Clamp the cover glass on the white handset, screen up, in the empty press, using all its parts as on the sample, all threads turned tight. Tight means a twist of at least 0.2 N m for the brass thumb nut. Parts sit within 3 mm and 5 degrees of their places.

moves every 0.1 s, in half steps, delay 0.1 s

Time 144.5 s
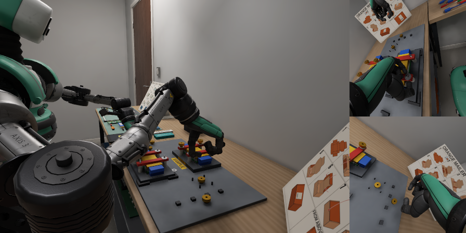C513 R524566387501600499597499524013t517527606i518567608m506544574r490541566l479539559e470537303 L461587440495599490419501558014t518473606i517431609m507456573r490459565l479461559e380539514

L510490497t499501500
L516462495500502500500i500501499
L522436494500504500500m500500501r500501501
L550436490500516500500i500499500
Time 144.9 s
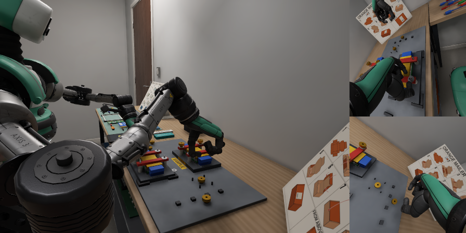C513 R524566387501600499597499524013t517527606i518567608m506544574r490541566l479539559e470537303 L465580439495599490419501559014t517474606i517433608m507456573r490459565l479461559e384537513

L581454485500530500500
L600476481498538501500l500500501e605498457
L606494480498538501500
L604514481499538498500
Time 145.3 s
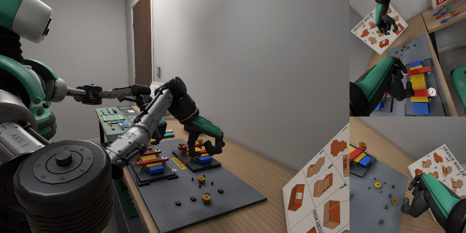C513 R524566387501600499597499524013t517527606i518567608m506544574r490541566l479539559e470537303 L484575436492599491436501577014t517474606i517432608m507456574r490460566l479461560e404537505

L597532483501538497500
L574560487499532498500
L549586492499526498500
L522594499
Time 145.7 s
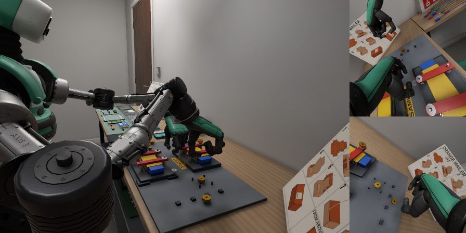C513 R524566387501600499597499524013t517527606i518567608m506544574r490541566l479539559e470537303 L500586432490599493456502590014t517474606i517432608m507456574r490460566l479461560e419542490

L505582501501504497500
L499550503
L498518501502500499500
hold
